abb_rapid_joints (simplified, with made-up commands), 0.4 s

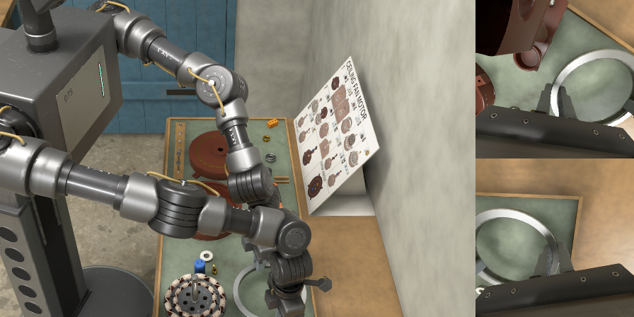R joints 83 -2 -125 28 -66 26 -87, 675 -175 63, 0 0 -100, 57 -82 0, 15. L joints 91 -19 -135 52 -52 26 -156, 580 -38 64, 0 0 -100, 56 -83 0, 15. Torso joints 810. Base. Camera 761 -950 1294, -19 70 -69, 95 30 4
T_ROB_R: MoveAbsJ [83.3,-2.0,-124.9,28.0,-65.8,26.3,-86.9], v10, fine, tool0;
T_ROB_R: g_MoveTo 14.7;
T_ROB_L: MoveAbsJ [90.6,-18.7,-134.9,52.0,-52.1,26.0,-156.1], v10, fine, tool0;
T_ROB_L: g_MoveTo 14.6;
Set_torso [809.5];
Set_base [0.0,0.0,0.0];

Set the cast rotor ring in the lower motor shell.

T_ROB_R: MoveAbsJ [94.7,9.4,-114.2,58.3,-72.2,16.1,-73.9], v400, fine, tool0;
T_ROB_R: g_MoveTo 0.0;
T_ROB_L: MoveAbsJ [102.4,-11.9,-125.0,72.6,-56.7,22.0,-148.4], v300, fine, tool0;
T_ROB_L: g_MoveTo 0.0;
Set_torso [805.7];
